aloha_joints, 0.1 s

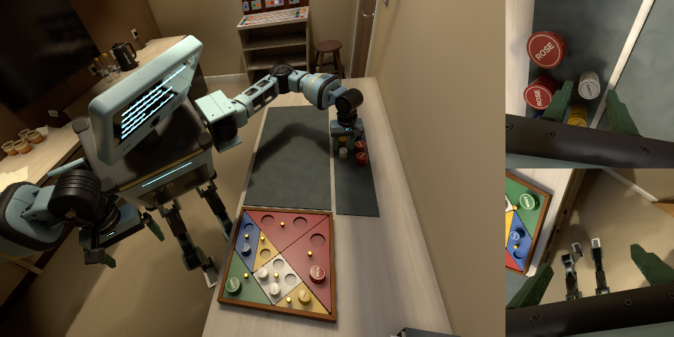R joints 154 35 -88 109 122 -100 78, 413 -129 274, 0 0 -100, 0 -100 0, 110. L joints 111 110 -81 102 94 -88 -45, 292 649 66, 0 0 -100, -59 -81 0, 47. Torso joints 329. Base. Camera 829 62 767, -67 23 -70, 48 86 -17
[1.933, 1.927, -1.406, 1.772, 1.636, -1.528, -0.780, 0.43, 2.690, 0.604, -1.539, 1.905, 2.123, -1.737, 1.357, 1.00, 0.329, 0.000, 0.000, 0.000]

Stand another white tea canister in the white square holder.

[1.916, 1.923, -1.443, 1.772, 1.631, -1.475, -0.779, 0.43, 2.690, 0.605, -1.539, 1.906, 2.123, -1.737, 1.357, 1.00, 0.329, 0.000, 0.000, 0.000]
